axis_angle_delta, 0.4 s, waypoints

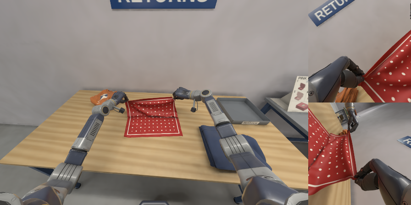R 752 -165 979, 62 21 -76, 22 88 42, 0, tips 17 42 124, 25 49 125, 6 47 126, -10 43 56, -22 42 51. L 723 209 980, 60 -19 -77, -74 23 -63, 0, tips 15 -42 124, 24 -48 125, 6 -46 125, -10 -43 56, -22 -42 51. Base. Head 0 40. Camera 120 0 1465, 76 0 -65, 0 -100 0

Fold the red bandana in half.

right position: 2.0 0.1 -3.9; rotation: -0.14 -0.98 -0.14 1.0; gripper: 0.0; thumb: 0.4 3.9 -2.4; index: -0.8 -2.1 -1.1; middle: -0.3 -2.0 -1.5; ring: 0.0 0.0 0.0; little: 0.0 0.0 0.0
left position: 2.0 0.2 -4.0; rotation: -0.19 -0.98 -0.06 2.4; thumb: 0.5 -3.9 -2.4; index: -0.8 2.0 -1.0; middle: -0.3 1.9 -1.3; ring: -0.1 0.0 0.0; little: 0.1 0.1 0.0
base: 0.0 0.0 0.0
